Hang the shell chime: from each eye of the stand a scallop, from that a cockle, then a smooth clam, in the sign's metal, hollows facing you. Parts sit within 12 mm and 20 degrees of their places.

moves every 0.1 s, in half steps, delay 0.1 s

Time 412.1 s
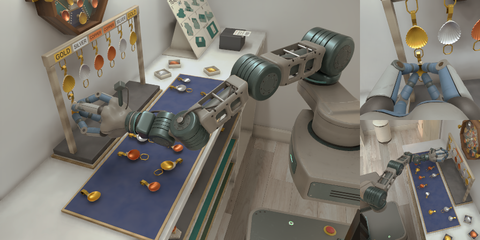C534 R432619434407501537523579556016t500483657i519500657m500518657r483500657e550592427

R502512499
R502508499
hold
hold
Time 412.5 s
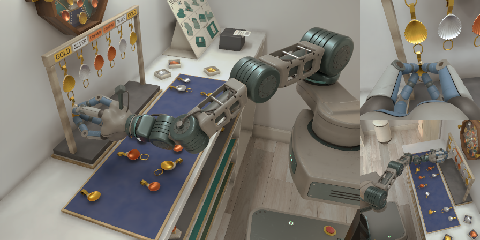C534 R432621434407500537523579556016t500483657i519500657m500518657r483500657e549593427

hold
Rt500505497i490500495m500490495r510500495
Rt500500499i496500498m500497498r503500498
R500500500500502500500t500494501i503500500m500504500r496500500
Rt500492501i506500500m500506500r493500500
Rm500507501r492500501
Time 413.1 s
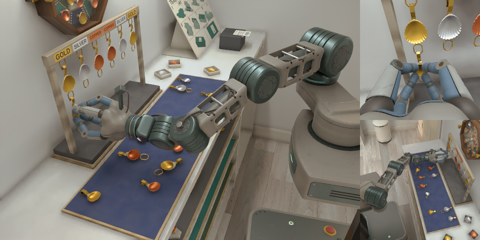C534 R432622434407501538523579556020t500481657i519500657m500519657r481500657e549594427

Rm500504501r495500501
hold
hold
hold
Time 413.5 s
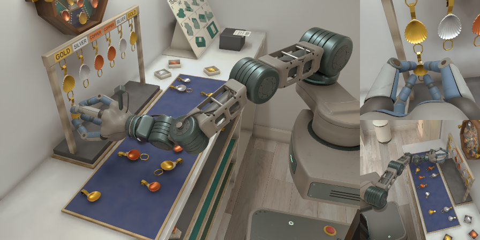C534 R432622434407500538523579556030t500475657i525500657m500525658r475500658e549594427

hold
R509500496t500496500i503500501m500504500r497500500
R523500491500500497500t500491500i509500501m500509500r491500500
R538500491496500483500i508500500
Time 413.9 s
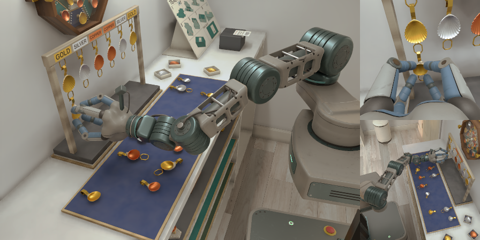C534 R433622434407501538524579556034t500473657i526500657m500526658r474500658e549594426

R547502497491500470500i506500500
R555502505487502453500e552410512
R558508510484502443500
R559510518483500437500
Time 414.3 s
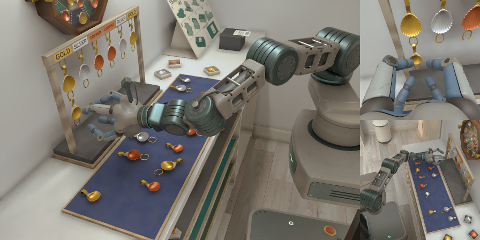C534 R444623434411527538544574551048t500466658i533500658m500533658r466500658e558581427

R557514522483500434500
R553518524483498434500
R550522523481498435500
R548524527481498435500
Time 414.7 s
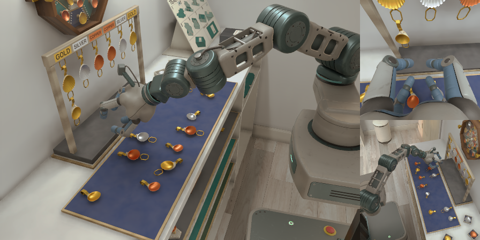C534 R456628438433567532573552544048t500466658i533500658m500534658r466500658e563563434

R543528526479498434500
R540536526479498434500
R537542525481498438500e432522535
R528542519483498448500e435532529
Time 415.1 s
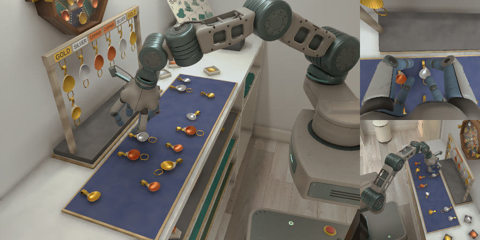C534 R467635443471594520589519541048t500466658i533500658m500534658r466500658e555559443

R518540515485498461500e445528526
R509532509491498477500
R503524505496500488500
R501512502
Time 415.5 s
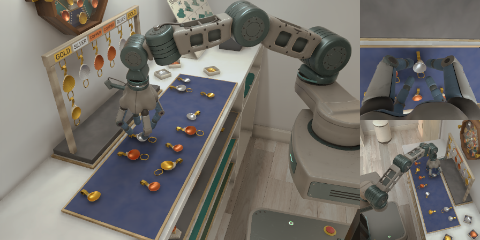C534 R471643446495599512591499541048t500466658i533500658m500534658r466500658e543565448

hold
R500502500
hold
R499500498
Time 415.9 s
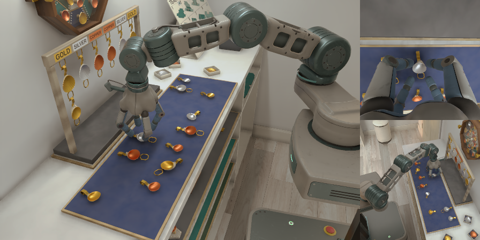C534 R471644446496599512591499541048t500466658i533500658m500534658r466500658e543565448

hold
R500500500t500505500i495500500m500494500r506500500
R502506499500502500500
R504514499500504500500t500505500i495500500m500494500r506500500
R502516499t500505500i495500500m500495500r505500500
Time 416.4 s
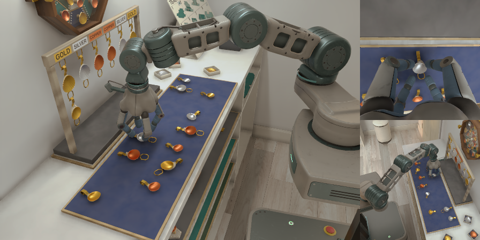C534 R471645446496599512592499540040t500471658i529500658m500529658r471500658e543566448

R503516500t500503499i495500498m500495498r506500498
R500512500t500503500i497500500m500498500r502500500
R501508502t500503499i495500498m500495498r505500498
Rt500499500i501500500m500501500r499500500
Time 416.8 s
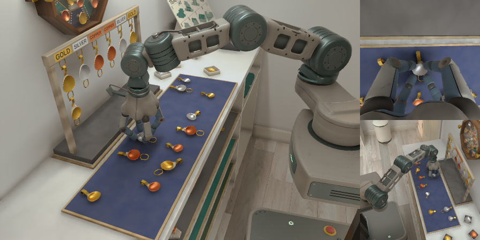C534 R472648446496599512592499539032t500474657i525500657m500525657r475500657e543567448

Rt500500501i501500500m500501500r499500500
Rt500499501i502500501m500502501
R499500498t500510501i491500501m500491501r508500501
Rt500503498i497500499m500497499r503500499
R500500500t500505497i492500497m500492497r509500497
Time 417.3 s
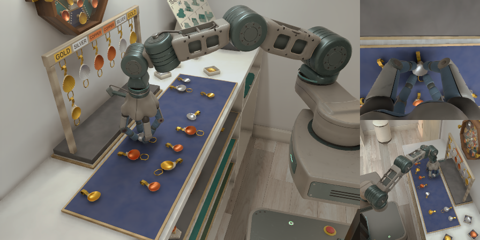C534 R471648446496599512592499539022t500479658i521500658m500520658r479500657e543567448

Rt500506497i491500496m500491496r510500496
Rt500507498i490500497m500490497r510500497
Ri492500498m500493498r508500498
Ri492500497m500493497r508500497
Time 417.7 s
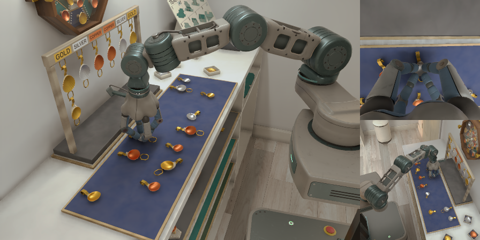C534 R472648446496599512592499539016t500482656i519500656m500518656r482500657e543567448

hold
Rt500504499m500493497
R500500500
R500498500
R500490500
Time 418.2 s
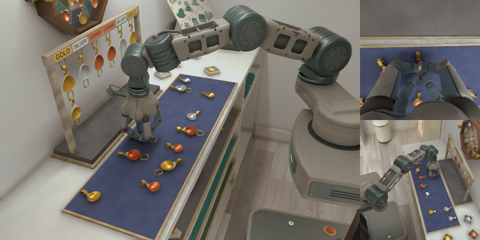C534 R472648446496599512592499539016t500483657i519500657m500518657r482500657e543567448

R498478501
R496462501502502506500
R493448500505502518500
R487440499511502534500
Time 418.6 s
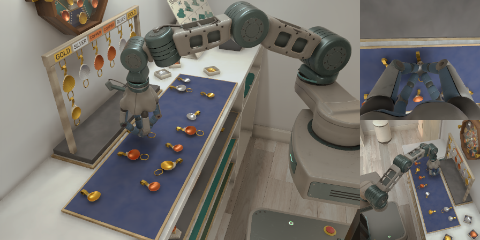C534 R471642446492599513592502539016t500483657i519500657m500518657r482500657e544565448

R480440499516502550500
R473448499518502558500
R471458501519502562500t500505498i491500496m500491496r509500496e578492472
R468468500520500564500t500506497i489500495m500490495r511500495
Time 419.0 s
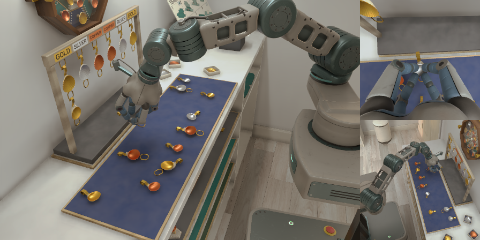C534 R465630446458588523587531539016t500483657i519500657m500518657r482500657e558558444

R470476502520500567500e548498471
R465480502520500567500e523502474
R462484505519500565500e497516475
R459488504519500565500e482544474
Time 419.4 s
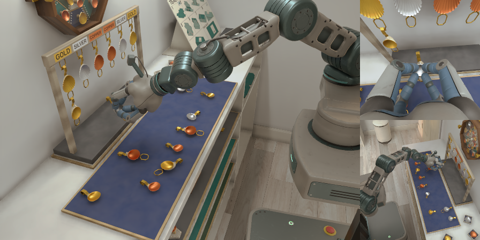C534 R456623448421550534561565546016t500483657i519500657m500518657r482500657e568559438

R456492504517498566500e477584474
R457498505515498560500e482614481
R462500509514498549500e487620492
R471502508510498535500e487596499
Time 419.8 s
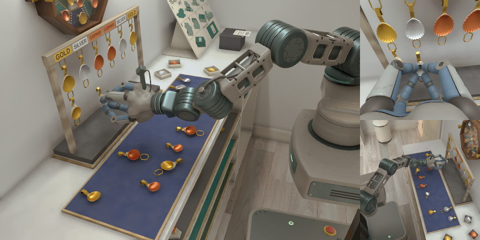C534 R448621448408514537533578553016t500483657i519500657m500518657r482500657e564573434

R479502508505500521500e488560504
R486502508502500510500t500505498i491500496m500491496r509500496
Rt500504498i492500496m500493496r508500496
R498500501i492500497m500493497r507500497
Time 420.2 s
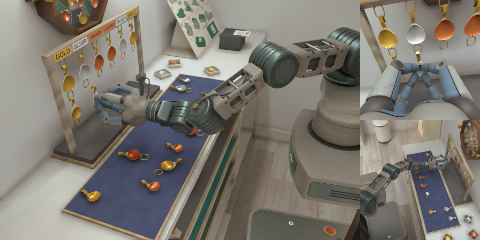C534 R444621450407500537522580556016t500483657i519500657m500518657r482500657e561587434

hold
hold
hold
R494492502500502500500
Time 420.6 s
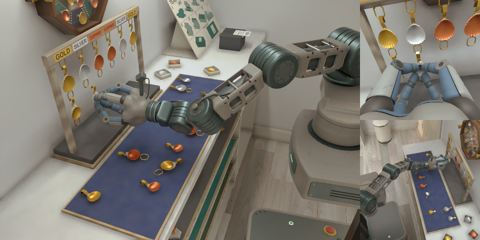C534 R443621450407500537522580556016t500483657i519500657m500518657r482500657e561587434

R487484502
R483486504497502500500
R483494507
R483500507500500500500
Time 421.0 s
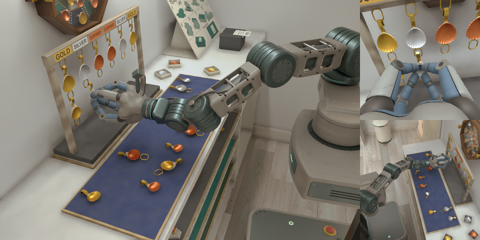C534 R440618451407501538523581554016t500483657i519500657m500518657r482500657e559587435

R486504505
R492506503
R497510502
R498514501
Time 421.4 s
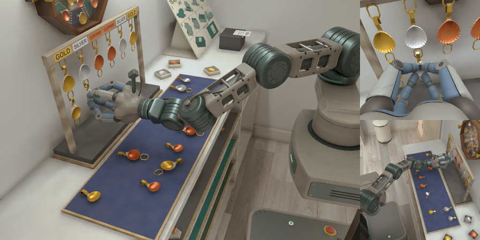C534 R438619451407501538523580555016t500483657i519500657m500518657r482500657e558588436

R500514500
hold
hold
hold
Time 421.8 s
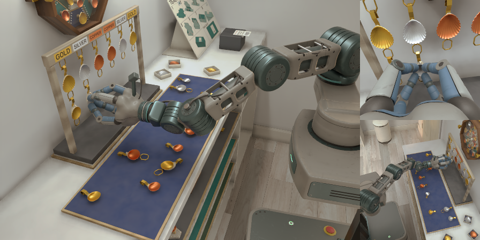C534 R438621452407501538523580555016t500483657i519500657m500518657r482500657e557590436

Rt500503498i494500497m500495497r506500497
Rt500499500i498500499m500499499r501500499
Rt500494501i504500500m500505500r495500500
Rt500493501i506500501m500507501r493500501
Rm500507501r493500501
Rr496500501
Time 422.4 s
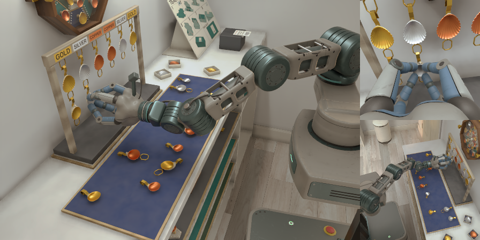C534 R438621452407501538523580555026t500477657i522500657m500522657r478500657e557590436

hold
hold
hold
hold
